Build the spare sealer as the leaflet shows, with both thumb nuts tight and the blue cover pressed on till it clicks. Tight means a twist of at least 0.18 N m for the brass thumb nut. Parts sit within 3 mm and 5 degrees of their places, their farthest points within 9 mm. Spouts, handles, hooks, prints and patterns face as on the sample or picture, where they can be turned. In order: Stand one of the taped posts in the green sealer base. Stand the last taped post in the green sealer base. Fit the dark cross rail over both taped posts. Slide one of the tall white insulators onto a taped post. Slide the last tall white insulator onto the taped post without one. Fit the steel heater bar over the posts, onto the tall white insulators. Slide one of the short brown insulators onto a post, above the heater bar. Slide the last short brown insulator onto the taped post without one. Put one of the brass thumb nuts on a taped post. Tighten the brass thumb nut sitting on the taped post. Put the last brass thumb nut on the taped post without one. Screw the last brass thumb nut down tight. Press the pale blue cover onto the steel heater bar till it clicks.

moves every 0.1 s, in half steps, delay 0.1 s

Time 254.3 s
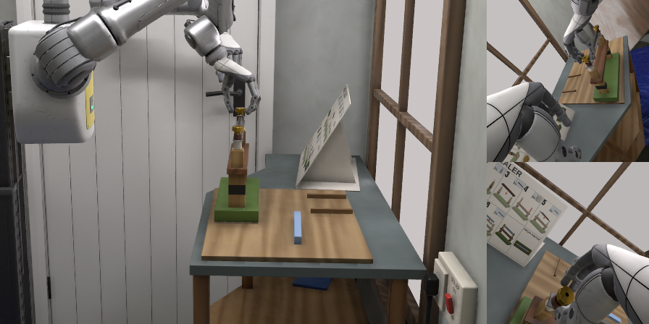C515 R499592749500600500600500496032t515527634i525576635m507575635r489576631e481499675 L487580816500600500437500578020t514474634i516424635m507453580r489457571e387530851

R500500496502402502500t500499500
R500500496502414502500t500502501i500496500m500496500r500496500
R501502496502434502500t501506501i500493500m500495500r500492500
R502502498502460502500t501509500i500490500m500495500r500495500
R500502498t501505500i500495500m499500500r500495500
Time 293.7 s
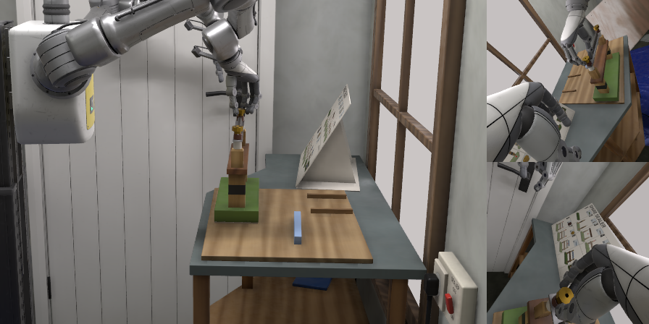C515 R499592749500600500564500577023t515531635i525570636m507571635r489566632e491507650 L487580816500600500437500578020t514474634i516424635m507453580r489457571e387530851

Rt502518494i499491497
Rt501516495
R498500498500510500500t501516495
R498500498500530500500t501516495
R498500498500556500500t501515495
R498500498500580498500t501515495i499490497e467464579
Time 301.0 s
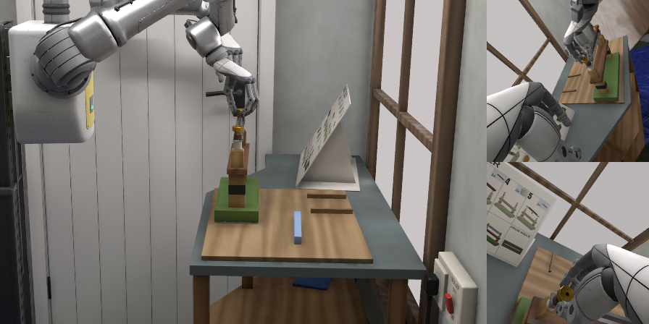C515 R499592749500600500593500463019t516534634i525570635m507570635r489565632e480502680 L487580816500600500437500578020t514474634i516424635m507453580r489457571e388530851

R498502498498602500500t503530487
R498502498498600500500t503530487
R498502496500600500500t503530487
R498502496500598500500t503530488
R498502496500582500500t503530488
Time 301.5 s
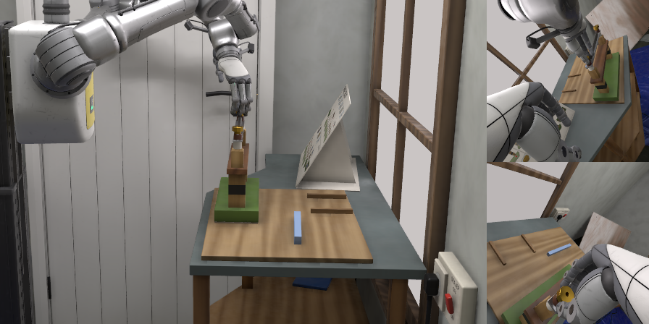C515 R499593750500600500535500406019t516534634i525570635m507570635r489565632e477513695 L487580816500600500437500578020t514474634i516424635m507453580r489457571e387530851

R498502496500560500500t502523491i498486495m500492497
R497502494500530500500t501508498i499495499m500497499
Rt500499500i500501500m500499500
R498502496m500501500r500501500
Ri500502500r500502500
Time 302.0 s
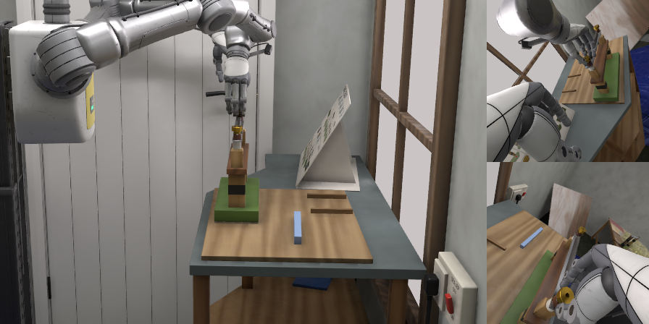C515 R499593749500600500491500400023t515531634i525570635m507570635r489565632e479521697 L487580816500600500437500578020t514474634i516424635m507453580r489457571e387530851

Rt500501500i500502500m500501500
Rt500498500i500503500m500503500r500504500
Rt499495500i500505500m500505500r500507500
Rt499494500m500504500r500509500
Rt499496500i500502500m500502500r500506500
R498500496500490498500t500499500i500499500
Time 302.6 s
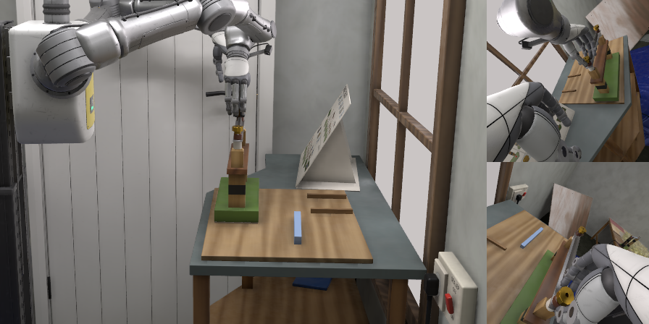C515 R499593749500600500491500400032t515527634i525576635m507575635r489573632e479521697 L487580816500600500437500578020t514474634i516424635m507453580r489457571e387530851

R498500496500470498500i500499500
R498500496502444500500
R498500496502418500500
R498498496500402500500
R498498496500396500500e494440466
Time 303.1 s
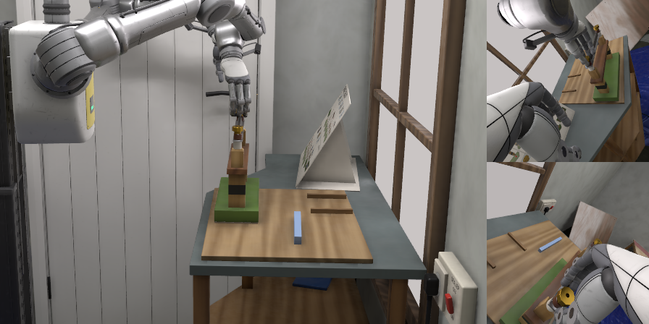C515 R499593749500600500528500404033t514526634i525575635m507576635r489576632e478515695 L487580816500600500437500578020t514474634i516424635m507453580r489457571e387530851

R498500496500398500500
R498500496500398500500
R498500496500398500500
R499498494500398500500
R498498496500398500500
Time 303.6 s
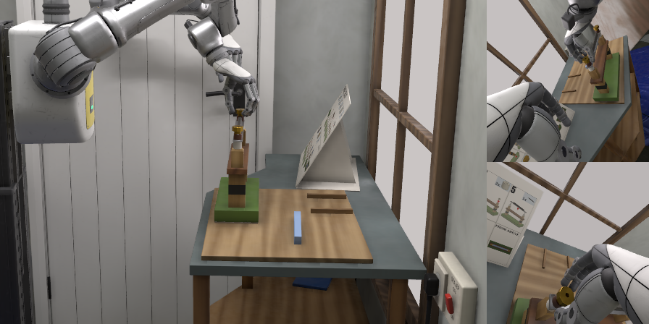C515 R499593749500600500594500465033t514526634i525575635m507576635r489576632e479502682 L487580816500600500437500578020t514474634i516424635m507453580r489457571e387530851

R498500496502398500500
R498502496502398502500e534508401
R499502494500398502500
R501500494500408500500
R501500496502428502500
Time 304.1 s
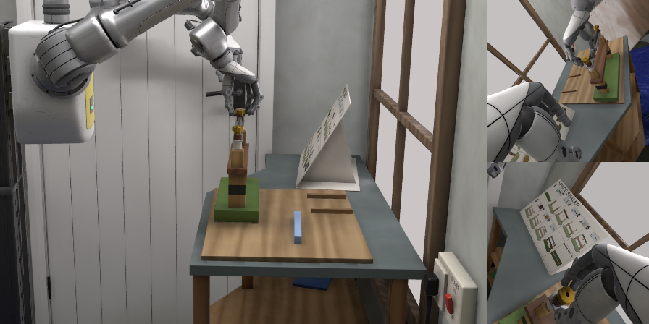C515 R499592749500600499584500555033t514526634i525575635m507576635r489576632e487501659 L487580816500600500437500578020t514474634i516424635m507453580r489457571e387530851

R500500498504456501500
R500502498502480502500
R500502498
hold
hold
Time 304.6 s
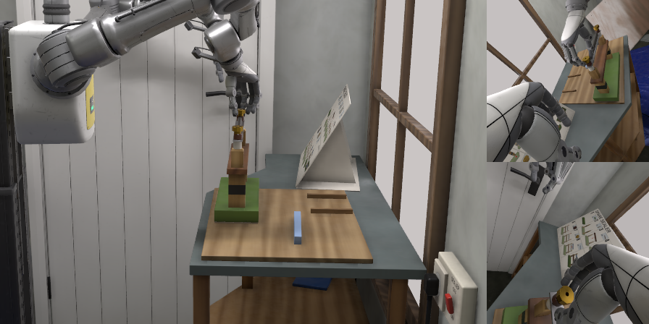C515 R499592749501600500558500582033t514526634i525575635m507576635r489576632e491508648 L487580816500600500437500578020t514474634i516424635m507453580r489457571e387530851

R500502498502502502500
R500502500t500501500m500498500r500497500
R498500500500502502500t501505500i500496500m500494500r500494500
Rt501508500i500492500m500491500r500491500
Rt502510500i500490500r500494500
